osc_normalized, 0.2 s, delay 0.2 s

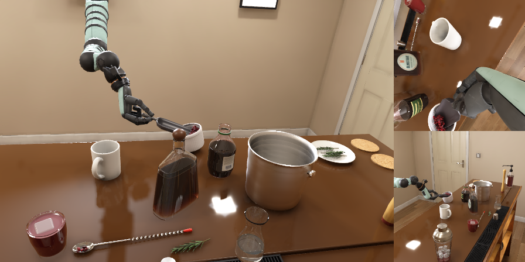R 599 -492 115, 93 19 -30, -18 -48 -86, 2, tips 15 37 124, 21 54 125, 5 53 125, -12 43 56, -28 40 51. Base. Camera 1078 -1255 537, -32 82 -46, 92 40 6

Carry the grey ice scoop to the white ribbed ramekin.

[-0.037, -0.001, -0.053, 0.099, -0.174, -0.016, 1.00, 0.004, 0.039, -0.021, -0.006, -0.017, -0.013, 0.000, -0.025, -0.010, 0.000, 0.000, 0.000, 0.000, 0.000, 0.000, 0.000, 0.000, 0.000]
